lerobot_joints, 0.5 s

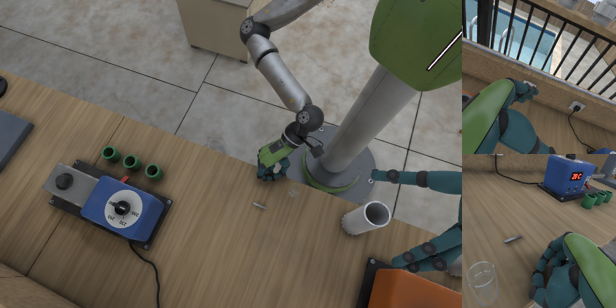R joints 48 27 -80 109 4 -82 115, 524 -14 8, 27 35 -90, 89 -45 9, 0, tips 18 35 106, 19 54 108, 6 43 71, -10 40 63, -21 39 57. L joints 96 57 -63 128 52 -95 138, 541 205 445, 68 -49 -55, -56 -83 5, 96, tips 15 12 123, 21 -106 124, 4 -106 125, -13 -107 122, -28 -104 102. Camera 730 134 855, -18 -32 -93, -78 62 -7
{"right_j1.pos": 48.2, "right_j2.pos": 27.2, "right_j3.pos": -80.3, "right_j4.pos": 109.3, "right_j5.pos": 4.3, "right_j6.pos": -81.9, "right_j7.pos": 115.1, "right_grip.pos": 0, "right_thumb_x.pos": 17.7, "right_thumb_y.pos": 35.1, "right_thumb_z.pos": 106.0, "right_index_x.pos": 19.1, "right_index_y.pos": 53.6, "right_index_z.pos": 107.8, "right_middle_x.pos": 6.3, "right_middle_y.pos": 43.2, "right_middle_z.pos": 71.5, "right_ring_x.pos": -9.8, "right_ring_y.pos": 39.9, "right_ring_z.pos": 63.4, "right_little_x.pos": -21.1, "right_little_y.pos": 39.0, "right_little_z.pos": 57.3, "left_j1.pos": 95.8, "left_j2.pos": 56.8, "left_j3.pos": -62.9, "left_j4.pos": 127.8, "left_j5.pos": 51.5, "left_j6.pos": -94.8, "left_j7.pos": 137.6, "left_grip.pos": 100, "left_thumb_x.pos": 15.0, "left_thumb_y.pos": 11.9, "left_thumb_z.pos": 123.1, "left_index_x.pos": 21.1, "left_index_y.pos": -105.6, "left_index_z.pos": 124.2, "left_middle_x.pos": 4.0, "left_middle_y.pos": -106.2, "left_middle_z.pos": 125.3, "left_ring_x.pos": -12.6, "left_ring_y.pos": -106.9, "left_ring_z.pos": 121.5, "left_little_x.pos": -28.2, "left_little_y.pos": -104.3, "left_little_z.pos": 102.2}

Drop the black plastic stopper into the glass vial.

{"right_j1.pos": 54.6, "right_j2.pos": 24.0, "right_j3.pos": -77.8, "right_j4.pos": 115.7, "right_j5.pos": 12.0, "right_j6.pos": -90.0, "right_j7.pos": 110.8, "right_grip.pos": 0, "right_thumb_x.pos": 18.5, "right_thumb_y.pos": 38.4, "right_thumb_z.pos": 104.9, "right_index_x.pos": 19.3, "right_index_y.pos": 51.2, "right_index_z.pos": 106.4, "right_middle_x.pos": 6.3, "right_middle_y.pos": 43.3, "right_middle_z.pos": 66.4, "right_ring_x.pos": -9.7, "right_ring_y.pos": 40.9, "right_ring_z.pos": 59.0, "right_little_x.pos": -20.8, "right_little_y.pos": 40.1, "right_little_z.pos": 53.7, "left_j1.pos": 95.7, "left_j2.pos": 56.8, "left_j3.pos": -62.9, "left_j4.pos": 127.8, "left_j5.pos": 51.5, "left_j6.pos": -94.8, "left_j7.pos": 137.6, "left_grip.pos": 100, "left_thumb_x.pos": 15.0, "left_thumb_y.pos": 11.9, "left_thumb_z.pos": 123.1, "left_index_x.pos": 21.1, "left_index_y.pos": -105.6, "left_index_z.pos": 124.2, "left_middle_x.pos": 4.0, "left_middle_y.pos": -106.2, "left_middle_z.pos": 125.3, "left_ring_x.pos": -12.6, "left_ring_y.pos": -106.9, "left_ring_z.pos": 121.5, "left_little_x.pos": -28.2, "left_little_y.pos": -104.3, "left_little_z.pos": 102.2}
